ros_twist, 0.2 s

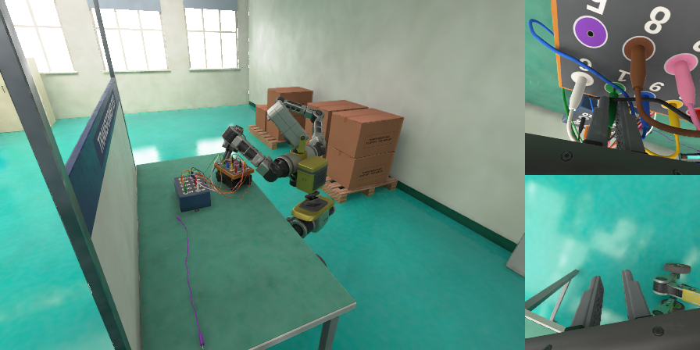R 450 -338 262, 5 -20 -98, -97 -26 0, 24. L 462 218 161, 0 57 -82, -100 0 0, 10. Base. Camera -777 1205 858, 60 -66 -46, -73 -68 2

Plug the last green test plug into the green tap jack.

right_twist: {linear: {x: 0.000, y: 0.000, z: 0.000}, angular: {x: 0.00, y: 0.00, z: 0.00}}
right_gripper: {position: 0.024}
left_twist: {linear: {x: -0.003, y: -0.003, z: -0.018}, angular: {x: -0.03, y: -0.02, z: 0.00}}
left_gripper: {position: 0.000}
cmd_vel: {linear: {x: 0.000, y: 0.000}, angular: {z: 0.00}}
